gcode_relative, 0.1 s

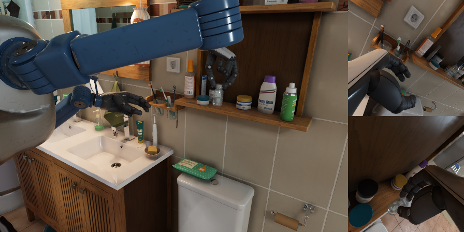R 711 -486 1328, -2 1 -100, 50 -86 -2, 24, tips 21 43 177, 34 88 178, 8 89 178, -15 61 79, -31 60 72. L 544 -185 1193, 23 -91 -34, -97 -25 0, 54, tips 21 -29 176, 34 -104 178, 9 -104 178, -14 -57 94, -30 -56 84. Camera -259 -927 1544, 77 54 -33, 58 -82 1

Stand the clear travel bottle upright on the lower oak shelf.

T1 G91 G1 X11.8 Y-2.2 Z-1.8 A0.1 B-0.1 C1.2 S8.2
T2 G91 G1 X-0.1 Y0.4 Z0.1 A0.0 B0.0 C0.0 S53.8
